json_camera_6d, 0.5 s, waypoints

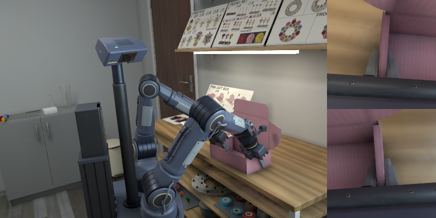R 433 243 1211, 51 75 43, 48 16 -86, 10. L 317 202 1417, 52 73 44, 48 17 -86, 10. Base. Camera 579, -8 -97 -24
{"right": {"position": [0.433, 0.243, 1.211], "rotation": [0.713, -0.644, 0.276, 0.481, 0.163, -0.862], "gripper": 0.010}, "left": {"position": [0.317, 0.202, 1.417], "rotation": [0.705, -0.661, 0.258, 0.479, 0.175, -0.860], "gripper": 0.010}, "base": [0.000, 0.000, 0.000]}

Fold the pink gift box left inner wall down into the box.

{"right": {"position": [0.432, 0.243, 1.212], "rotation": [0.712, -0.648, 0.270, 0.481, 0.169, -0.860], "gripper": 0.008}, "left": {"position": [0.322, 0.209, 1.415], "rotation": [0.708, -0.663, 0.245, 0.464, 0.175, -0.868], "gripper": 0.009}, "base": [0.000, 0.000, 0.000]}
